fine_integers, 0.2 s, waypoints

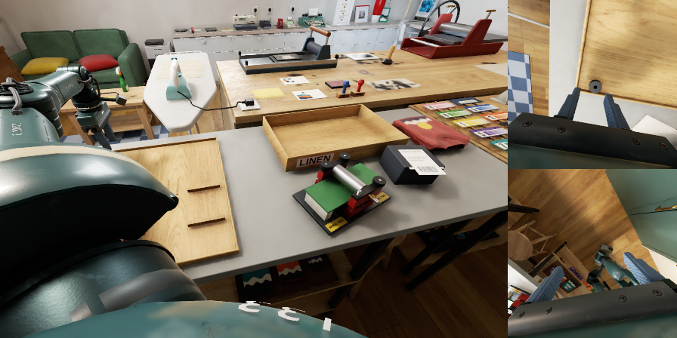R 319 -362 1094, -2 0 -100, -85 -53 1, 110. L 215 803 911, -1 0 -100, -60 -80 1, 44. Base. Head 41 42. Camera 92 55 1321, 56 49 -67, 66 -75 0
31852,-36185,109350,27359,-15220,-175,11000,21478,80297,91080,29754,-9912,-185,4372,0,0,0,7206,7345

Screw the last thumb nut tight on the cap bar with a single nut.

31850,-36165,109336,27358,-15221,-175,11000,22172,81174,90080,29796,-9782,-185,4372,2,0,1,7203,7346
